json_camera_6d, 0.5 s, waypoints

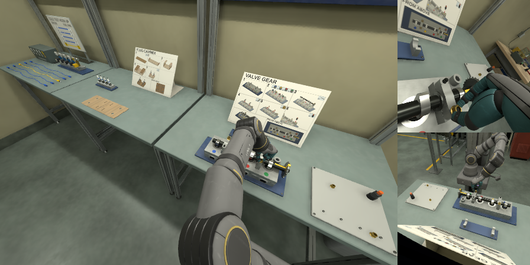R 256 109 582, 0 70 71, 100 -2 2, 3, tips 11 28 104, 13 48 105, 6 38 53. Base. Camera 596, 0 -71 -71
{"arm": {"position": [0.256, 0.109, 0.582], "rotation": [-0.032, -0.710, 0.703, 0.999, -0.021, 0.025], "gripper": 0.003, "thumb": [0.011, 0.028, 0.104], "index": [0.013, 0.048, 0.105], "middle": [0.006, 0.038, 0.053]}, "base": [0.000, 0.000, 0.000]}

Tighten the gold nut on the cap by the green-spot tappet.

{"arm": {"position": [0.256, 0.109, 0.583], "rotation": [-0.302, -0.675, 0.673, 0.953, -0.211, 0.217], "gripper": 0.006, "thumb": [0.012, 0.025, 0.104], "index": [0.013, 0.051, 0.105], "middle": [0.006, 0.038, 0.053]}, "base": [0.000, 0.000, 0.000]}
